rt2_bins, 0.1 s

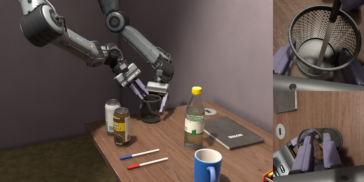R 399 -34 852, 64 11 -76, -50 -70 -51, 20. L 422 12 772, -3 -77 -64, -100 4 0, 78. Base. Camera 788 -1109 1269, -34 88 -33, 93 36 0

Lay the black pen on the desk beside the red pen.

0 128 128 128 128 128 128 201 128 128 128 128 128 128 53 128 128 128
